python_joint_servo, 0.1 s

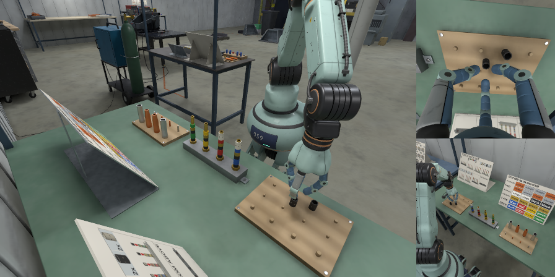R joints -37 26 99 -8 48 -22, 389 305 78, 0 -1 -100, 43 90 0, 26, tips 0 -21 146, 19 10 146, -18 10 146. Torso joints 251. Base. Camera 833 404 496, -59 -58 -56, -71 70 2
arm.servo_j([-0.652, 0.461, 1.727, -0.138, 0.834, -0.390])
arm.gripper.move(0.026)
arm.move_thumb(0.000, -0.021, 0.146)
arm.move_index(0.019, 0.010, 0.146)
arm.move_middle(-0.018, 0.010, 0.146)
torso.move(0.251)
base.move(0.000, 0.000, 0.000)

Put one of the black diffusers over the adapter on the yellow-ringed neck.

arm.servo_j([-0.650, 0.479, 1.740, -0.138, 0.795, -0.390])
arm.move_middle(-0.018, 0.009, 0.146)
